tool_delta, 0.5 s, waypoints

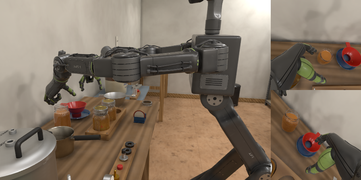R -248 324 1164, 3 100 0, -100 3 -6, 89, tips 15 -5 124, 24 99 125, 6 98 126, -10 41 66, -21 39 59. L -333 305 928, 21 78 59, 94 -33 10, 90, tips 15 5 125, 23 -100 126, 6 -99 125, -10 -40 66, -21 -39 60. Base. Camera 500, 0 27 96, 100 -1 0

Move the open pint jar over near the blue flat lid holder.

R500499500500500500501t500500500i500501500m500501500r500500499l501500500 L533478532555492466501t500501500i500501500m500500500r500500500l500500500 B500500500
